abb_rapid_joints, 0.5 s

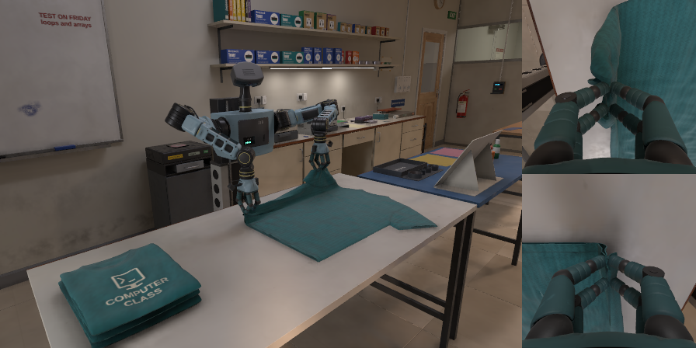R joints -48 125 29 114 -77 59 42, 429 -293 838, 0 0 -100, -100 0 0, 0, tips 19 -10 128, 19 7 128, -19 9 129, -19 -7 128. L joints 114 56 -113 124 -81 81 64, 388 191 908, -1 0 -100, 100 -1 -1, 0, tips 18 8 128, 19 -5 128, -19 -8 128, -19 8 128. Torso joints 626. Base. Camera 1452 -1068 1346, -74 61 -27, 64 77 -3
T_ROB_R: MoveAbsJ [-48.0,125.2,28.7,113.5,-76.6,58.9,42.4], vmax, fine, tool0;
T_ROB_R: g_MoveTo 0.3;
T_ROB_R: Set_thumb [18.5,-9.9,128.3];
T_ROB_R: Set_index [18.6,6.6,127.8];
T_ROB_R: Set_middle [-18.6,9.0,128.6];
T_ROB_R: Set_ring [-18.6,-7.2,128.4];
T_ROB_L: MoveAbsJ [113.7,56.5,-112.8,124.5,-80.7,80.8,64.3], vmax, fine, tool0;
T_ROB_L: g_MoveTo 0.0;
T_ROB_L: Set_thumb [18.4,8.1,127.8];
T_ROB_L: Set_index [18.6,-5.1,127.9];
T_ROB_L: Set_middle [-18.6,-8.0,128.5];
T_ROB_L: Set_ring [-18.6,8.0,128.4];
Set_torso [626.3];
Set_base [0.0,0.0,0.0];

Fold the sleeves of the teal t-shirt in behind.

T_ROB_R: MoveAbsJ [-50.1,128.2,31.4,107.7,-72.7,60.1,38.8], vmax, fine, tool0;
T_ROB_R: g_MoveTo 0.0;
T_ROB_R: Set_thumb [18.5,7.2,119.2];
T_ROB_R: Set_index [18.6,-19.2,110.7];
T_ROB_R: Set_middle [-18.6,-18.8,111.4];
T_ROB_R: Set_ring [-18.6,19.7,111.2];
T_ROB_L: MoveAbsJ [111.5,48.4,-109.9,106.7,-77.5,82.9,54.8], vmax, fine, tool0;
T_ROB_L: Set_thumb [18.6,-7.7,119.2];
T_ROB_L: Set_index [18.6,19.3,111.6];
T_ROB_L: Set_middle [-18.6,19.9,110.4];
T_ROB_L: Set_ring [-18.6,-20.0,110.4];
Set_base [0.0,0.1,0.0];
